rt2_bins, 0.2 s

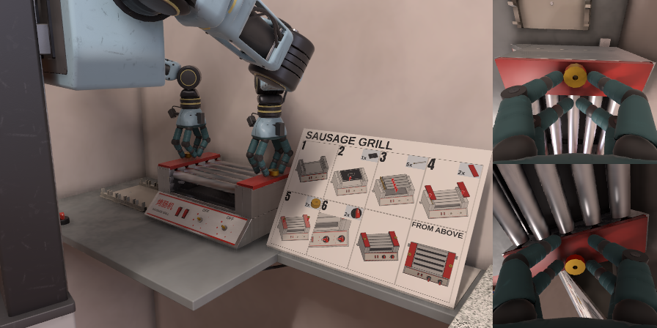R 482 88 162, 0 0 -100, 100 -2 0, 32, tips 19 -24 131, 19 24 131, -19 23 131, -19 -23 130. L 407 361 163, 0 0 -100, 96 27 0, 28, tips 19 23 130, 19 -22 130, -19 -9 126, -19 9 126. Base. Camera -187 -763 445, 56 79 -24, 82 -58 -1

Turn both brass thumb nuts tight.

0 121 125 128 128 128 220 182 128 128 128 128 128 128 128 128 128 128 128 128 133 132 128 129 127 211 193 128 127 128 128 128 128 128 123 130 128 133 130 128 128 128
